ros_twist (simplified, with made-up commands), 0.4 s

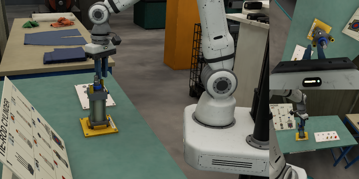R 488 43 201, 0 1 -100, 54 84 1, 19. Base. Camera 229 1040 573, 12 -91 -39, -99 -14 1

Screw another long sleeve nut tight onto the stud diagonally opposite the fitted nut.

twist: {linear: {x: -0.001, y: 0.000, z: -0.033}, angular: {x: -0.02, y: 0.00, z: 1.77}}
gripper: {position: 0.019}
cmd_vel: {linear: {x: 0.000, y: 0.000}, angular: {z: 0.000}}
